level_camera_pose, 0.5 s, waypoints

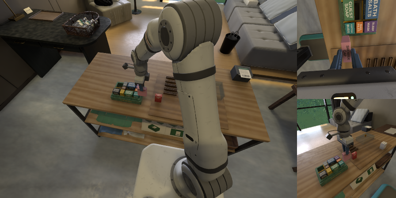R -40 595 504, 0 100 -1, 20 0 98, 22. Base. Camera 770, 0 82 57, 100 0 0
R490649376500600499520500598022 B500500500

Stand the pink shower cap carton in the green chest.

R468651393500600500520500598019
